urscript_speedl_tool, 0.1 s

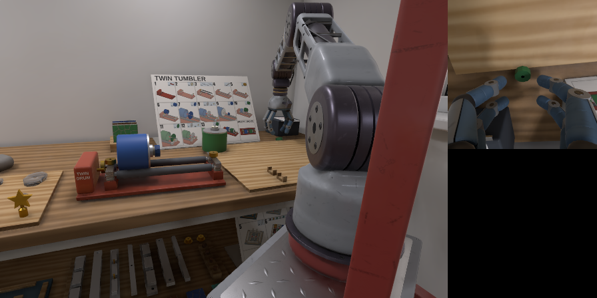R 239 242 1129, 3 100 3, -96 3 -29, 46, tips 19 -31 147, 18 30 147, -18 31 147, -18 -30 147. Base. Camera 290, 1 28 96, 100 -3 0

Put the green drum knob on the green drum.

speedl(in_tool([0.001, 0.000, 0.054, -0.01, -0.03, -0.03]), a=5)
rq_move(179)
set_thumb([0.000, 0.000, 0.000])
set_index([0.000, 0.000, 0.000])
set_middle([0.000, 0.000, 0.000])
set_ring([0.000, 0.000, 0.000])
set_base([0.000, 0.000, 0.00])
